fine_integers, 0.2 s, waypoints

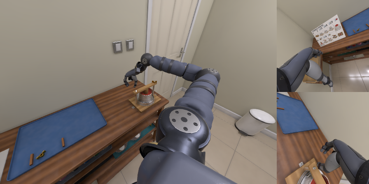R 429 -517 1059, 0 -1 -100, 98 18 0, 39, tips 15 20 124, 24 74 125, 6 74 125, -10 40 66, -22 39 60. L 310 461 1235, 0 0 -100, -100 0 0, 96, tips 15 12 123, 21 -106 124, 4 -106 125, -13 -107 122, -28 -104 102. Base. Head -59 39. Camera 95 -73 1440, 41 -67 -63, -85 -52 0
42876,-51730,105853,20103,24082,-70,3873,1453,2014,12397,2359,7389,12537,598,7384,12505,-989,4003,6602,-2155,3870,5991,31015,46132,123481,-22205,22215,11,9600,1500,1199,12308,2111,-10565,12424,398,-10619,12530,-1256,-10691,12154,-2815,-10436,10223,0,0,0,-10215,6758

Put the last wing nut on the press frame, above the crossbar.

44623,-46915,105343,19998,24170,-69,3876,1466,1987,12399,2353,7339,12533,595,7437,12589,-994,4002,6598,-2132,3866,5997,31022,46136,123495,-22212,22213,2,9600,1500,1196,12309,2112,-10563,12425,398,-10616,12531,-1257,-10692,12153,-2815,-10435,10223,2,0,1,-10210,6758
